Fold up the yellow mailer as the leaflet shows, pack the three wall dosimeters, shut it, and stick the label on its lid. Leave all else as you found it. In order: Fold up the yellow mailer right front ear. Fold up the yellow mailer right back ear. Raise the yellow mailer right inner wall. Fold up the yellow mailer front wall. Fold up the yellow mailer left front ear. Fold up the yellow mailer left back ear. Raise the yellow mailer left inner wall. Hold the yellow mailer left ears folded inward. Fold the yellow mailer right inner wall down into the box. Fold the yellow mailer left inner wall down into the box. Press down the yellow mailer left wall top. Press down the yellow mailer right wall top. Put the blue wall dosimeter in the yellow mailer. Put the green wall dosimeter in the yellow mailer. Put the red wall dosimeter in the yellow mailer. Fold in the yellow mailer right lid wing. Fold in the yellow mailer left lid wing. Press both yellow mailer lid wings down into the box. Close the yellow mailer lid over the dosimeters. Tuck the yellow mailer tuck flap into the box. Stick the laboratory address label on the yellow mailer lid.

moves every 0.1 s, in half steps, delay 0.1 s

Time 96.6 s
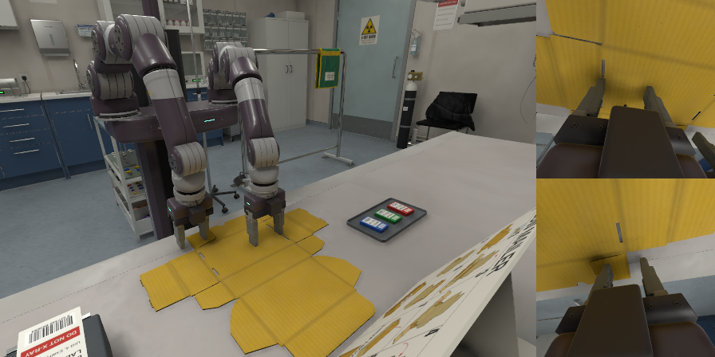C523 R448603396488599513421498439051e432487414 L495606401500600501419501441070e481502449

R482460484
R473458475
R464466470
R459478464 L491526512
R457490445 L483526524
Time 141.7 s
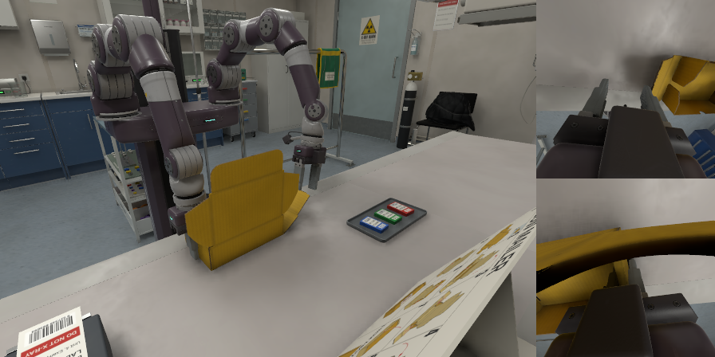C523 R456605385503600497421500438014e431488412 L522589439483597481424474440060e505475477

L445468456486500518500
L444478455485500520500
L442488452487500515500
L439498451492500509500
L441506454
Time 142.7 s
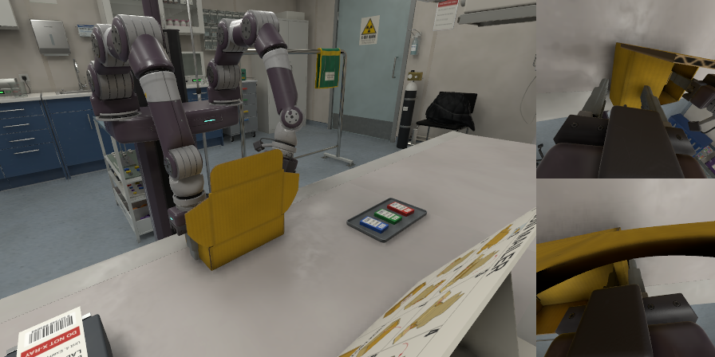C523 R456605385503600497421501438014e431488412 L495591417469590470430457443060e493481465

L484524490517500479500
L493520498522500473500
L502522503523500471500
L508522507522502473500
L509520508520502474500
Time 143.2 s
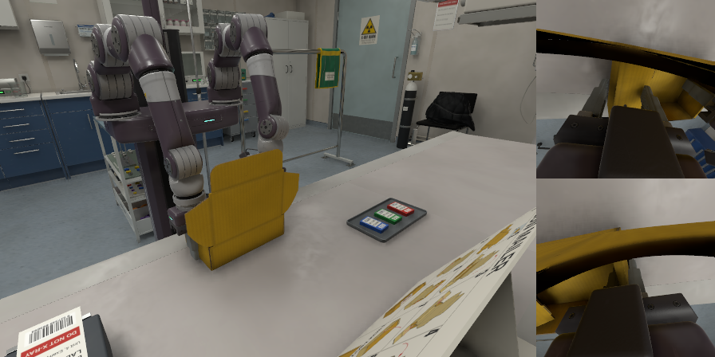C523 R456605385503600497421501438014e431488412 L492597416486598485424479439060e486482458

L510520510516500478500
L510518510510500484500
L508510507507500492500
L504504505
hold
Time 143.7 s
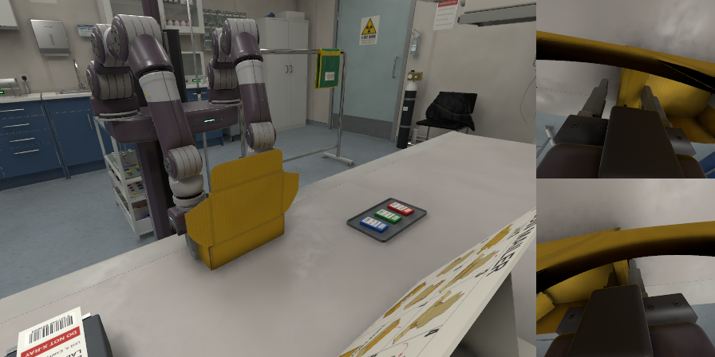C523 R456605385503600497421501438014e431488412 L494601417502600497422499438060e482485454

hold
hold
L502506503499500498475
L504512502
L504514502
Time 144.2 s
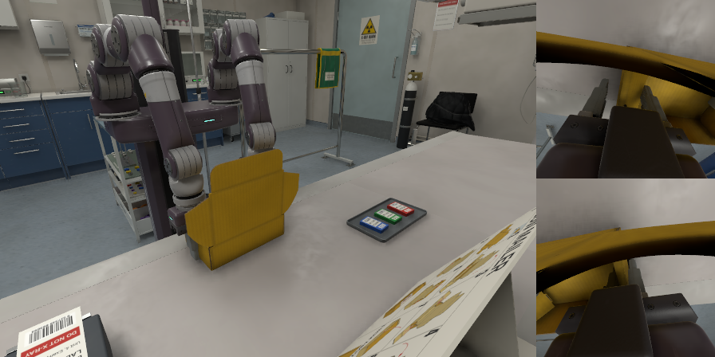C523 R456605385503600497421501438014e431488412 L495602417502600497422500438046e482485454

L504514502
L505512503
hold
hold
L504506505502500499470
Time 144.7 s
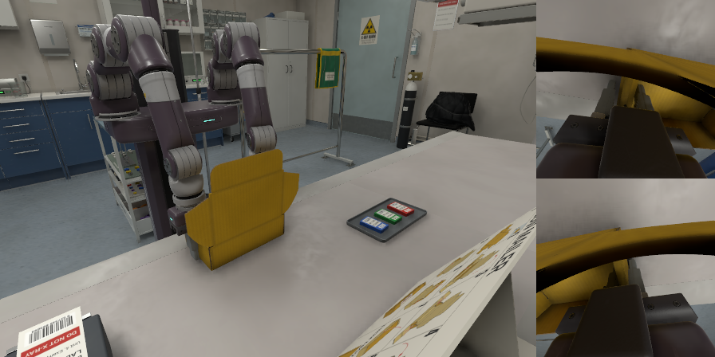C523 R456605385503600497421501438014e431488412 L495603417502600496422499438036e482487454

L504504505
L505502506
L502500503
L498498501
hold
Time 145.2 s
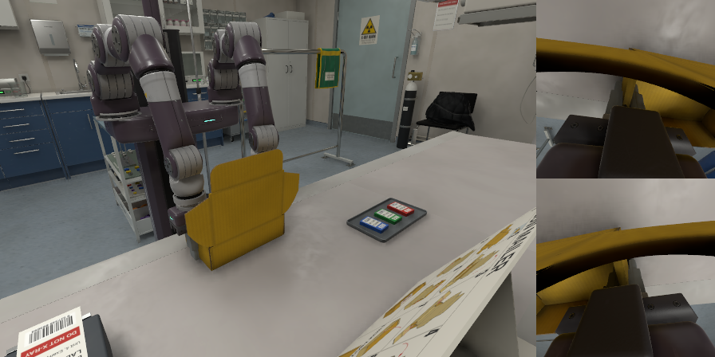C523 R456605385503600497421501438014e431488412 L496603418501600496422498438015e483487454

L498498501
hold
hold
hold
L500496500
hold
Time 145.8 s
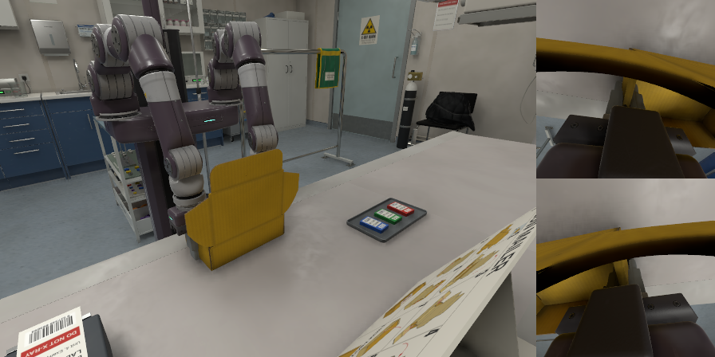C523 R456605385503600497421501438014e431488412 L496603418502600496422499438014e483486454

hold
L496496498500500500494
L496496498498500501494
L496496498498500501494
hold
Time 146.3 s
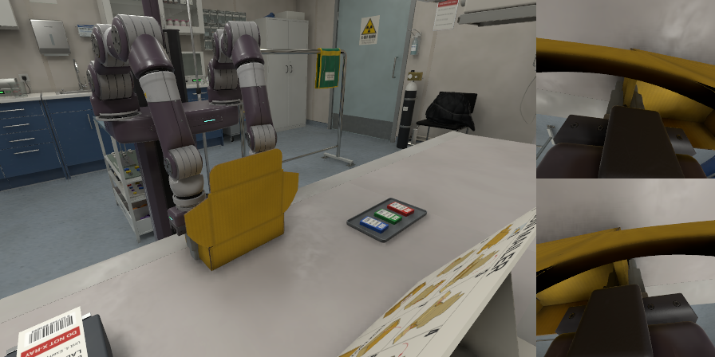C523 R456605385503600497422501438014e431488412 L496603418503600497422501438013e482486454

hold
hold
hold
L499506498498502501508
L499514498
L499518498500500500508
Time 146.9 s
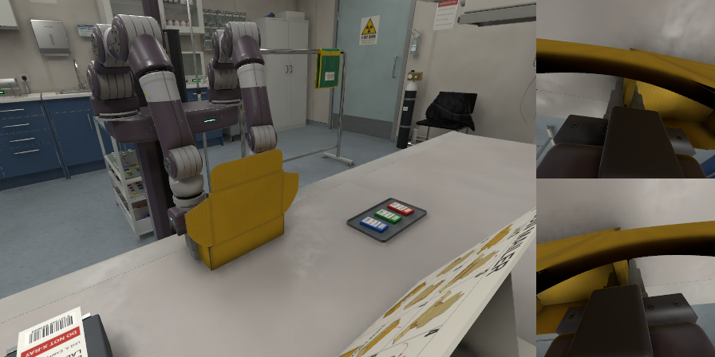C523 R456605385503600497422500438014e431488412 L496603418503600497421500438014e482487454

L497522500
L497524500498500501508
L496524501
L496518501
hold
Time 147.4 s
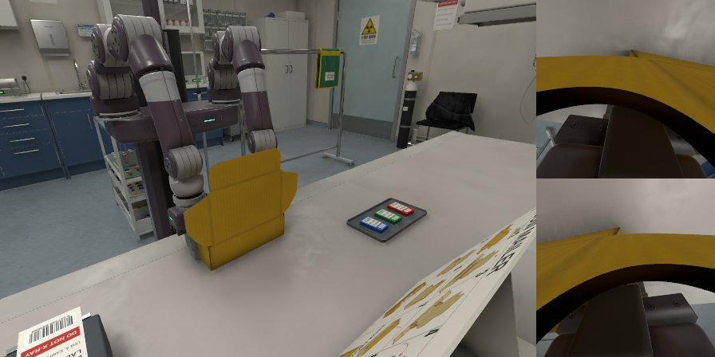C523 R456605385503600497422500438014e431488412 L496606418503600497422500438014e483489453

hold
R498500504500500500540 L497506500500500500540
R498488504500500500540 L497494500500500500540
R500458503500500500538 L496464498500500500516
R497428500498500501500 L498430501502500499500
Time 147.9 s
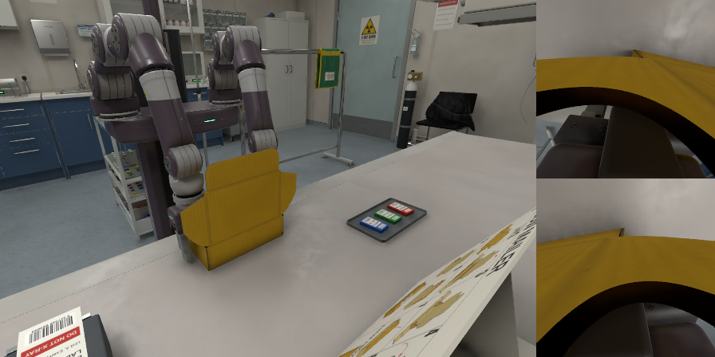C523 R455604385503600498422501438061e431487412 L496605417502600497421500438055e483489453

R489416493492500509500 L507416509508500491500
R480424485485500517500 L519424518513500485500
R474450477488500517500 L530450525513500485500
R470478475491500512500 L534476527509500488500
R478502482 L522502518
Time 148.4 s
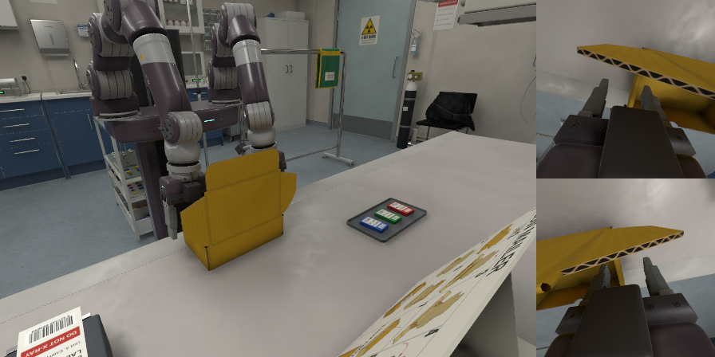C523 R451587382493599490422488438060e429473417 L500588421512599504422512439060e480476457

R491516495 L509516508
R498520501 L500522503
R500520503 L500526503
R498522501 L501526504
R498518501 L501522504
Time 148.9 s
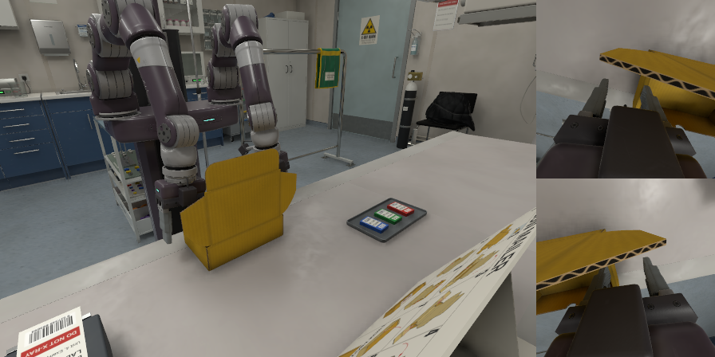C523 R449589380493599488422487439060e428475415 L502589422512599504422512439059e482477458

R497502500 L501508504
R496484498 L506492508
R487458487501502494500 L529470521497500500500
R477438477505504483500 L559452533489500506500
R475450471511506471500 L589462532483500508500
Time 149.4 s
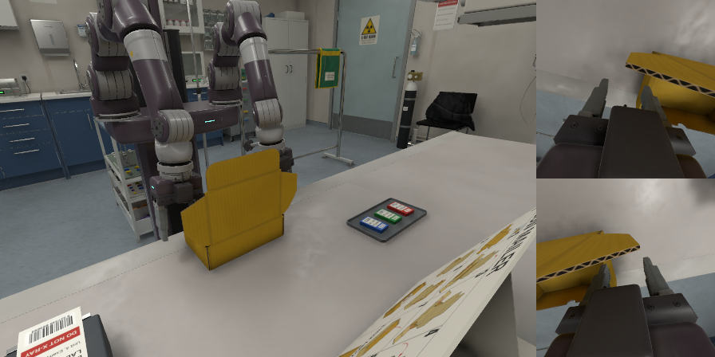C523 R447582377498600491421493439060e423469415 L508584425510600501422509438060e486471462

R477478467513506462500 L613488518479500506500
R480494462514508459500 L628506491482500499500
R485496456514508459500 L631512469487498493500
R498494446512508457500 L629514460489498489500
R515494435506506459500 L630512459487498487500
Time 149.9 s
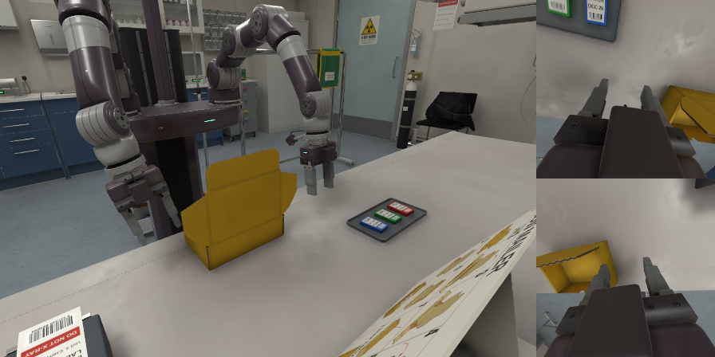C523 R443579368530595501420525445060e410469408 L537584423509599488422500438060e501476468

R538496425501506472500 L630512459487498487500
R553498425496504485500 L623518462487498487500
R541500455495502494500 L586538473486498488500
R517500486496502498500 L543554487486498488500
L515538496
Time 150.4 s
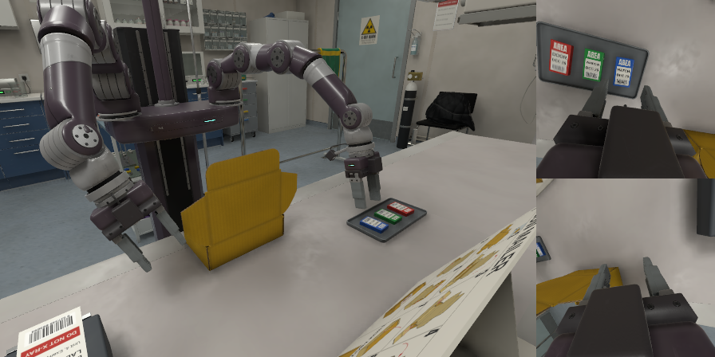C523 R452578352546589499424539448060e407480400 L566593413519595477423500436060e514500468

L500512500495500494500
L497500500498500497500
L497500500
L500502500500500500496
L503522495
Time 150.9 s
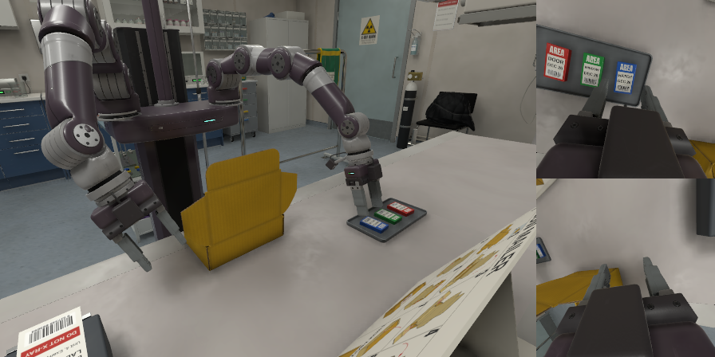C523 R452578352546589499424539448060e407480400 L566595413521595475423500436059e514501468

L509544488
L509548488
L507536492
L503518498
hold
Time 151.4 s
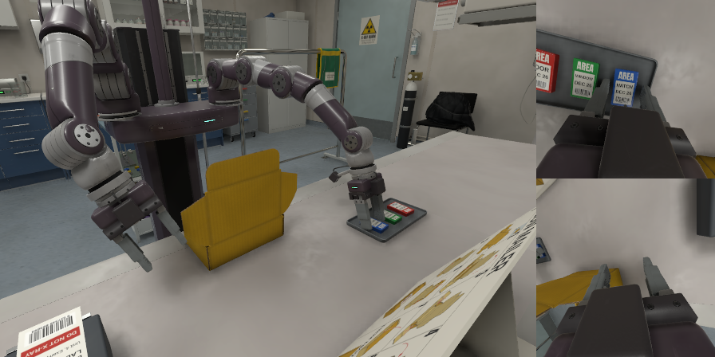C523 R452578352546589499424539448060e407480400 L568605410521595475423500436056e514515468

hold
hold
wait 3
L498498504
hold
hold
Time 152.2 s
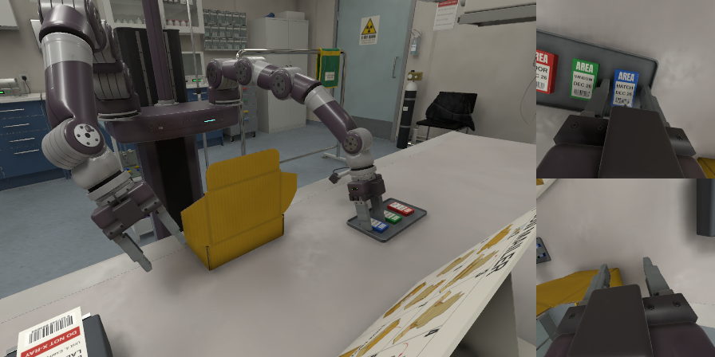C523 R452578352546589499424539448060e407480400 L569605410521594475423500436056e514515468

hold
L497498502500500500479
hold
hold
hold
L498478504501500502495
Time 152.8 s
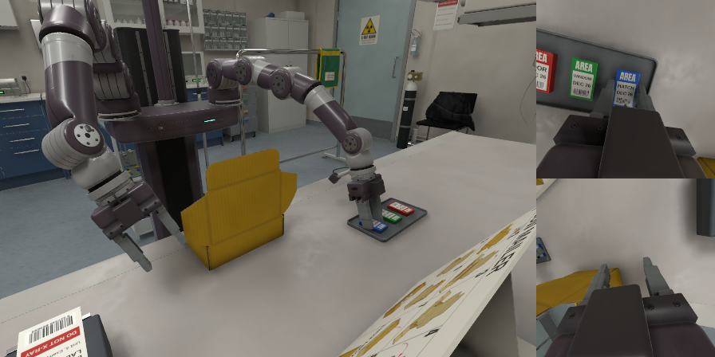C523 R452578352546589499424539448060e407480400 L568605411521595475423500436039e514515468

L497444505502500503500
L480420510507500505500
L455418520509500508500
L425434528512502509500
L396458536513504510500
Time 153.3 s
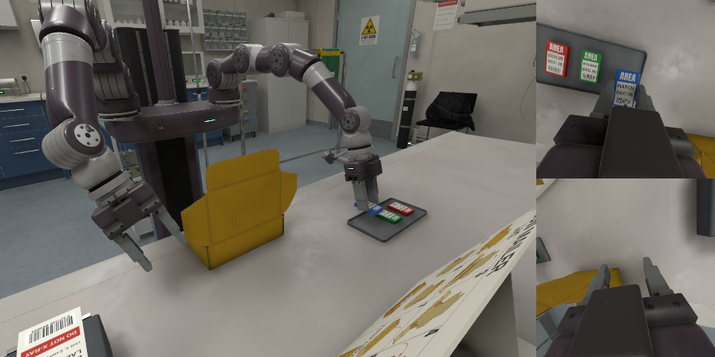C523 R452578352546589499424539448060e407480400 L563590413517596479423500436039e513499468

L377476541513504510500
L372482542511504511500
L372482542513502513500
L371484540514502512500
L372486524512504509500
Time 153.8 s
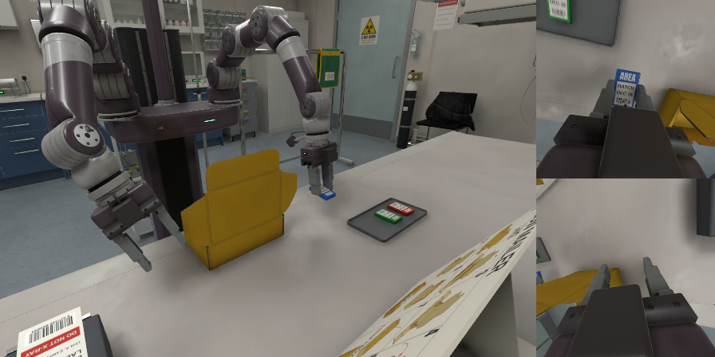C523 R452578352546589499424539448060e407480400 L528584425508599490421501439039e497474468

L374490495508504507500
L379496465505502506500
L386502439
L392504427500500503500
L394504423
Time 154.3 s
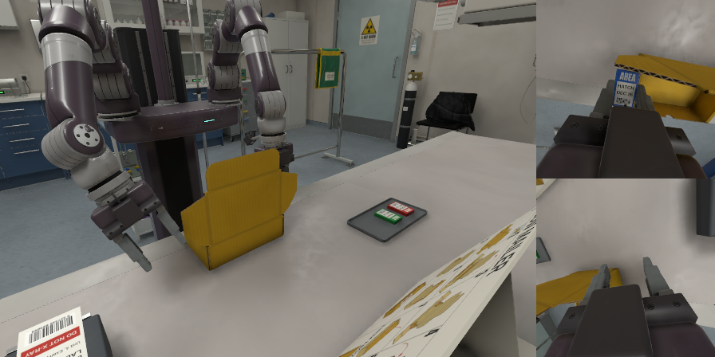C523 R452578352546589499424539448060e407480400 L498583415505600495420501440039e480472460

L394504423
L394504423
L395504422496500501500
L395504422
L416502439
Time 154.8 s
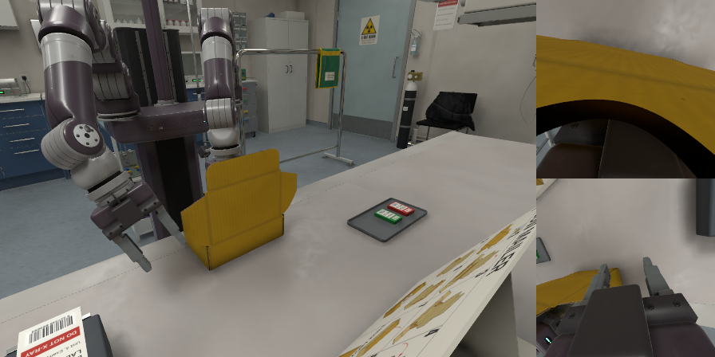C523 R452578352546589499424539448060e407480400 L473584397506600494420501440039e467479453

L457500471
L488498494
hold
hold
hold
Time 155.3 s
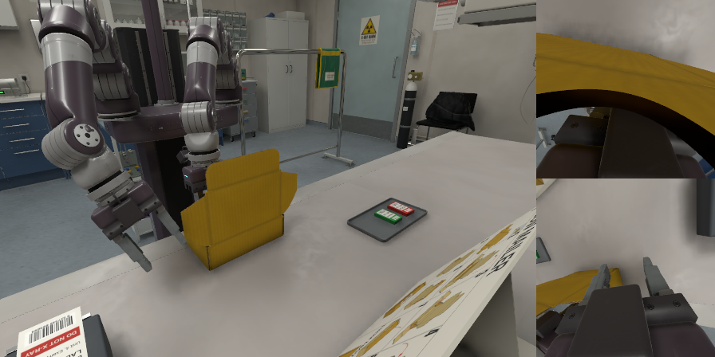C523 R452578352546589499424539448060e407480400 L465584391505600493420500440039e460484450

L501536502
L502572503
Re502504499 L504584505e501562479
L501574504
L501558504
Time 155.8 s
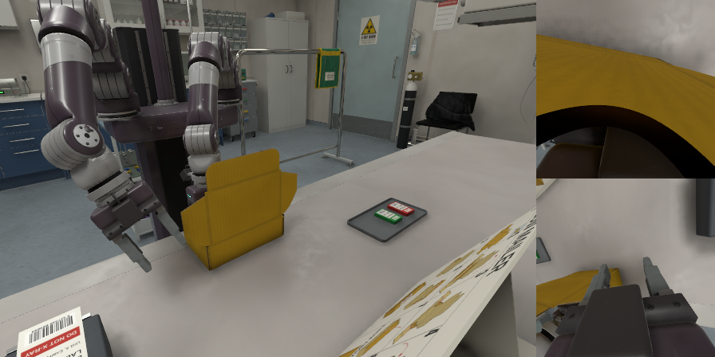C523 R452578352546589499424539448060e407480400 L465598391505600494420500440039e461493447

R500498503 L500540503
L499520506
hold
L499512506504500502500
L501510504
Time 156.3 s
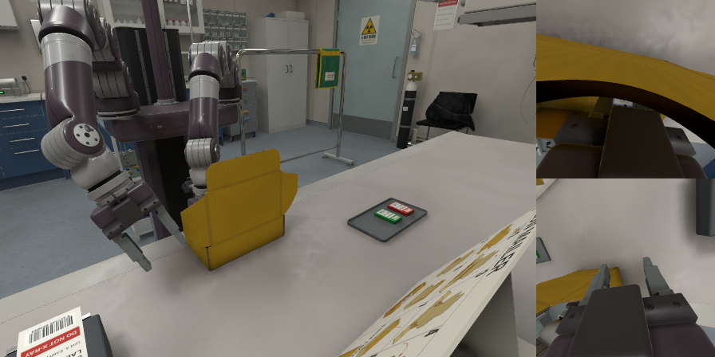C523 R452578352547589499424539448060e407480400 L465604391506599491420500440040e460499446

hold
L500498503500500500500
hold
hold
hold
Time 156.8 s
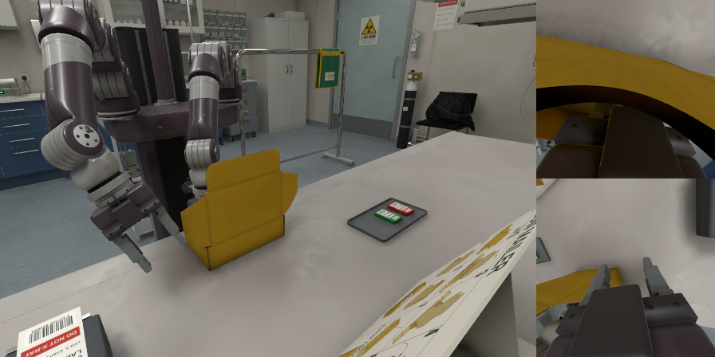C523 R452578351546589499424539448060e407480400 L465604391506599492420500440039e460499446

hold
L500498503500500500510
L501498502500500500508
hold
hold
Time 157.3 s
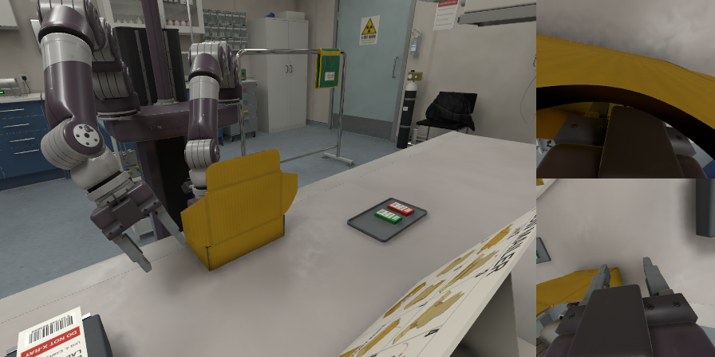C523 R452578352546589499424539448060e407480400 L465604391506599492420500440047e460499446

L500486503
L501452504501500502500
L504420505
L513402510
L530408525
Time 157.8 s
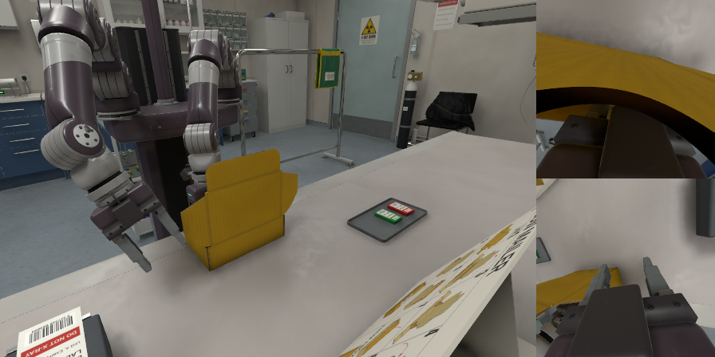C523 R452578352547589499424539448060e407480400 L466593391506600492420500440047e461492447

L560436547
L586466567503500500500
L599486577
L601496581
L603500582
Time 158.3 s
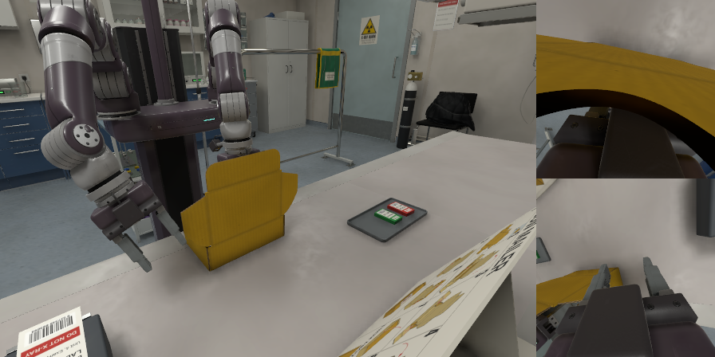C523 R452578352546589499424539448060e407480400 L485582405505600493420500440047e471474455

L603500582
L601500581
L605502575
L612504562500500497500
L620506546496500495500
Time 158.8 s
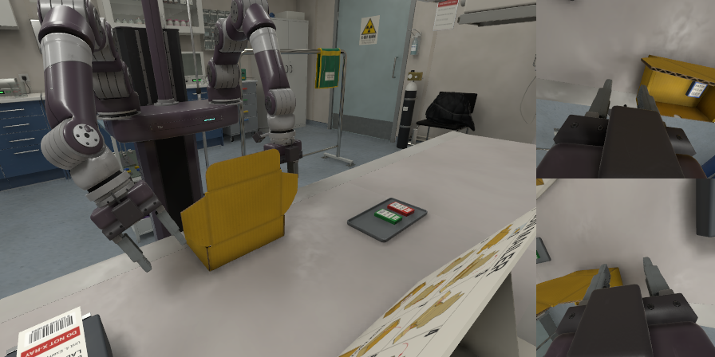C523 R452578352547589499424539448060e407480400 L515582426505600493420500440047e492469466

L625508524492500493500
L629510506490500490500
L632510496489500489500
L630510494487500487500
L629510493487500487500
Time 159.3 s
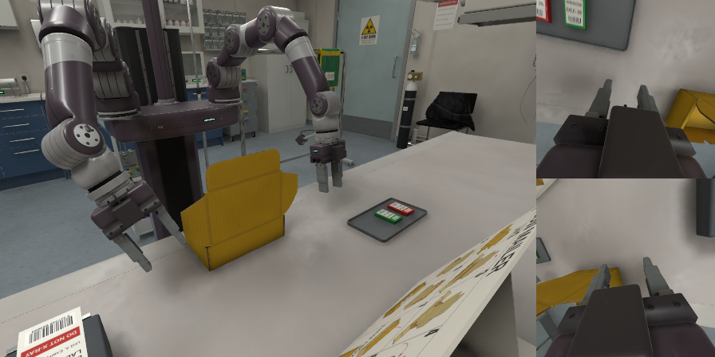C523 R452578352546589499424539448060e407480400 L548585427511598484420499440047e508479471

L629510493487500487500
L629510493486500488500
L615518494486500488500
L574540498487500487500
L536550500489500489500
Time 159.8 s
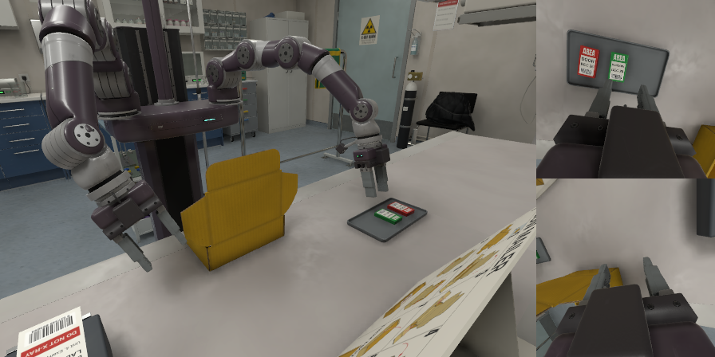C523 R452578352546589499424539448060e407480400 L576589424519595474420499441047e519494475

L510532500
hold
hold
L500498503499500498500
hold
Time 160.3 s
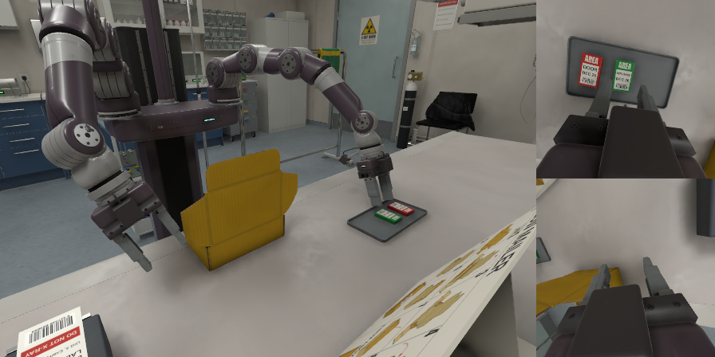C523 R452578352546589499424539448060e407480400 L579595424522593470419500441047e521501476

hold
L508522497500500500509
L517546492
L517550489
L511534491
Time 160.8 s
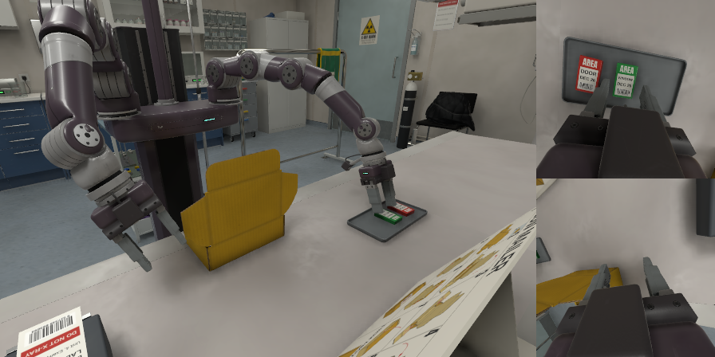C523 R452578352546589499424539448060e407480400 L581601423522593470419500441056e521509476

L503516495
hold
hold
hold
L498498501500500500479
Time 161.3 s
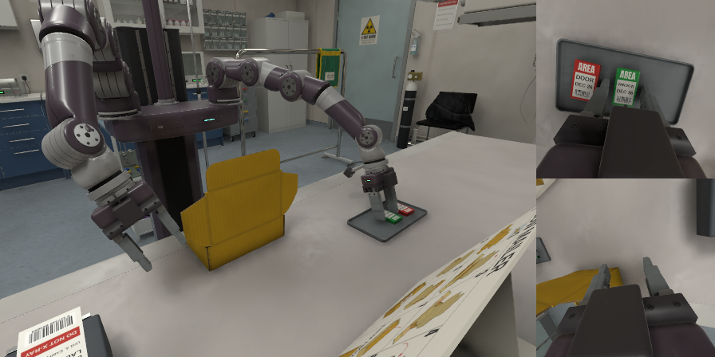C523 R452578352546589499424539448060e407480400 L582605421522593470419500441056e521517476

hold
hold
hold
L498492504
L497462505501500502495
L491430507505500503500
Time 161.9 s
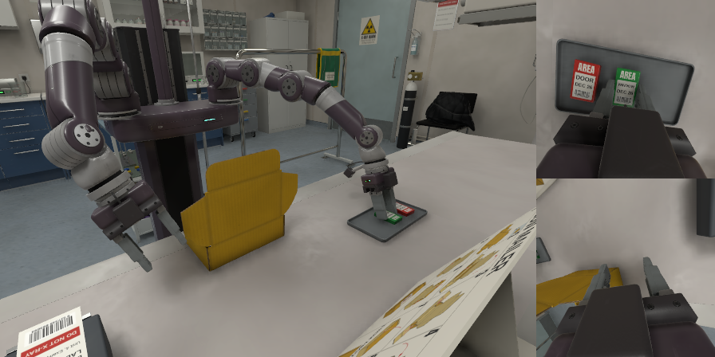C523 R452578352546589499424539448060e407480400 L582605421522593470419500441039e521517476

L467418510508500507500
L440426511509500508500
L409446510512500509500
L383470510513500510500
L370484513514500512500
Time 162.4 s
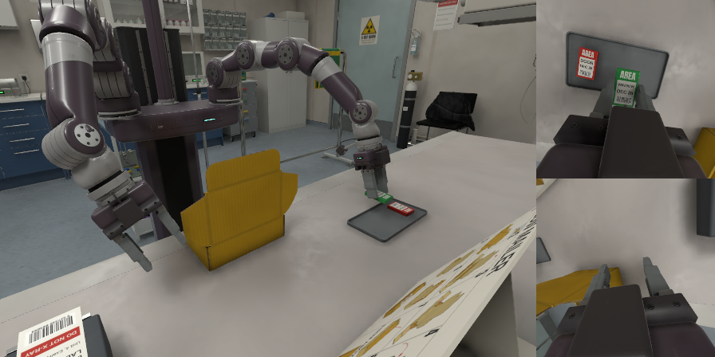C523 R452578352546589499424539448060e407480400 L571588423518595476420500440039e517493474

L369486511514500512500
L369486511514500512500
L369486511511500511500
L369486508511502511500
L370486503511502511500
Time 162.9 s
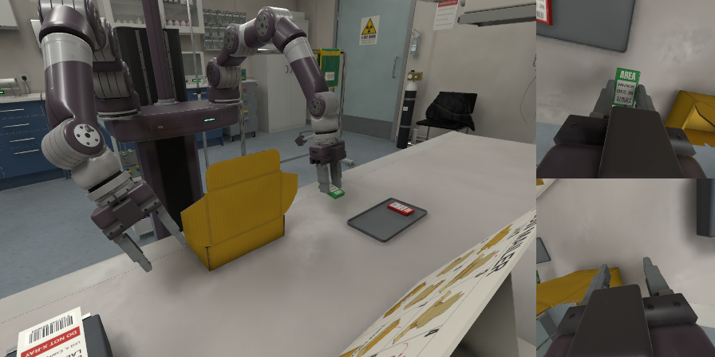C523 R452578352546589499424539448060e407480400 L535584427510599488420500440039e500473469

L374490485509500508500
L381496461507500505500
L387502444502500503500
L393504432
L396504426
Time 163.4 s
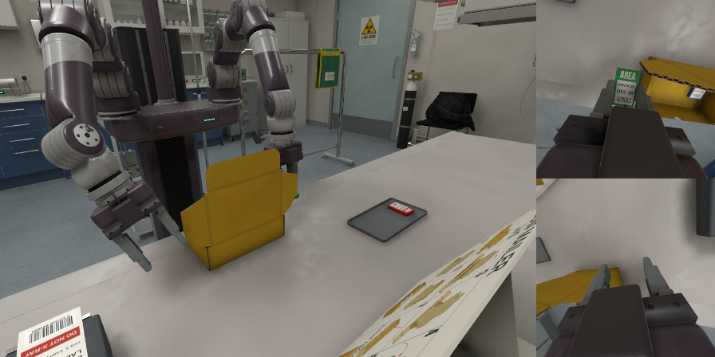C523 R452578352546589499424539448060e407480400 L504583418506600494420501440039e482472461

L396506426
L395506425497500500500
L402504430
L437502455
L476500486
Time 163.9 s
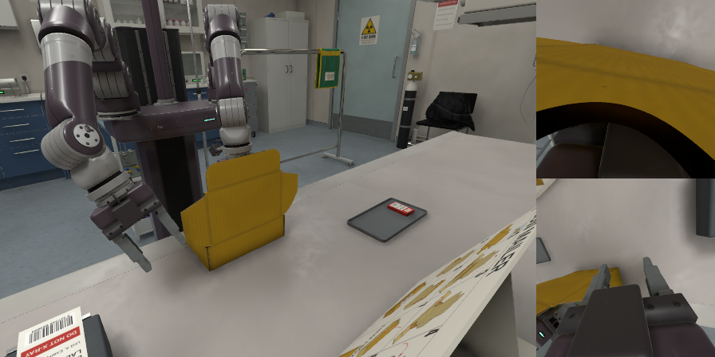C523 R452578352546589499424539448060e407480400 L480584401507600494420502440039e469478453

hold
L502498503498500501500
hold
L498498501
L498504501
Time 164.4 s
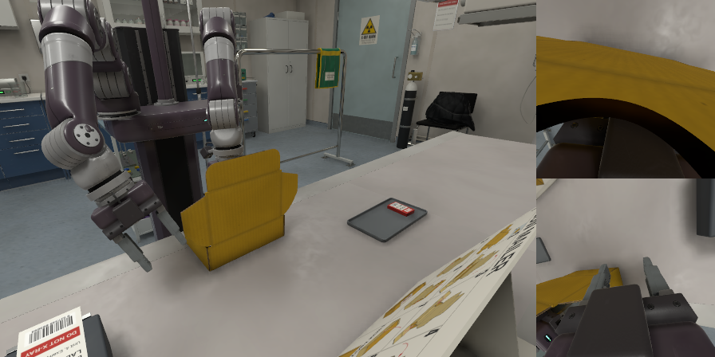C523 R452578352546589499424539448060e407480400 L477585399506600493420500440039e467479453

L500536503
L498568504
L498580504
L500572503
L500556503
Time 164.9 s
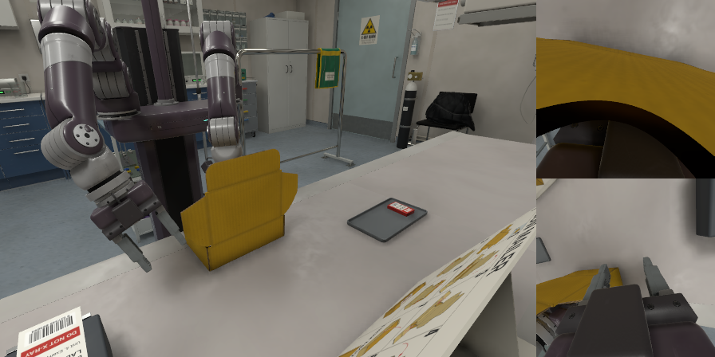C523 R452578351546589499424539448060e407480400 L477598399506600493420501440039e468491449

L501538504
L499520506
hold
hold
L501510504
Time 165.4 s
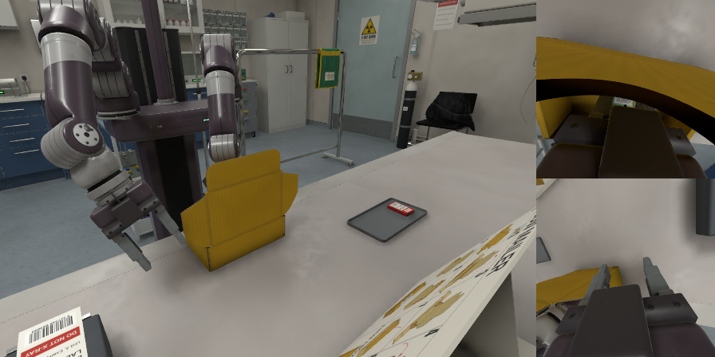C523 R451578352547588499424539448060e407480400 L477604399507599491420500440040e467494448

L501508504
L500498503500500500500
hold
hold
hold
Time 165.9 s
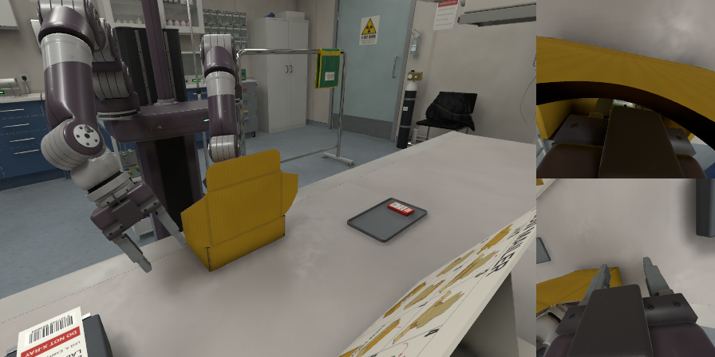C523 R452578351546589499424539448060e407480400 L477605399506599492420500440039e467494448

hold
L501498502500500500510
L501498502500500500508
hold
hold
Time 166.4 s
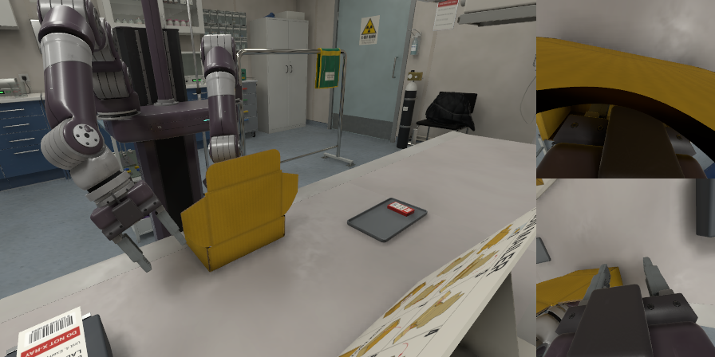C523 R452578352546589499424539448060e407480400 L477605399506599492420500440047e468494448

L500486503
L500450503501500502500
L504418505
L514400512
L533408525
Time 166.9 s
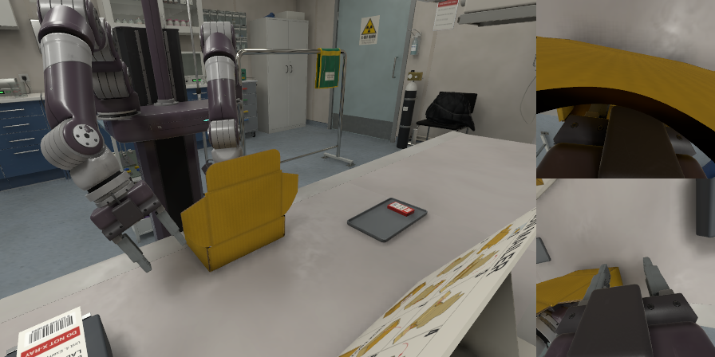C523 R452578352547589499424539448060e407480400 L477593399506600492420500440047e468487450

L563436547
L587468566503500500500
L599488577
L603498579
L604500581503500500500
